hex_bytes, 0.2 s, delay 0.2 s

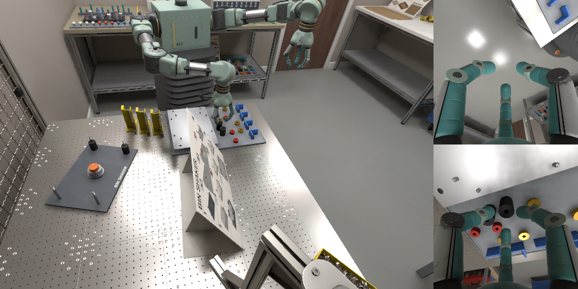R 58 691 906, 0 100 0, 54 0 84, 38, tips 0 -27 146, 23 13 146, -23 14 146. L 389 472 1057, 0 100 0, -100 0 -7, 37, tips 0 27 146, 23 -13 147, -23 -13 146. Base. Camera 767, 4 69 72, 100 -6 0

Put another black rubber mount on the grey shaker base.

8057FD87E800800800BBF800800800800800800800800800800800800800800800BD1800800800800800800800800800800800800
